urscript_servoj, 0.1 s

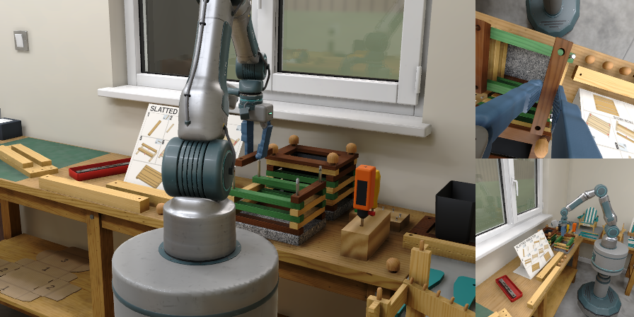R joints 0 20 111 0 49 19, 515 -4 202, -1 0 -100, 33 94 0, 22. Torso joints 133. Base. Camera -1107 -351 647, 94 22 -27, 23 -97 0
servoj([0.0084, 0.3460, 1.9404, -0.0021, 0.8588, 0.3301])
rq_move(191)
set_torso([0.133])
set_base([0.000, 0.000, 0.0000])

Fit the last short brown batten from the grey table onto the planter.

servoj([-0.0091, 0.3529, 1.9333, 0.0045, 0.8564, 0.3426])
rq_move(222)
set_base([0.000, 0.000, -0.0001])
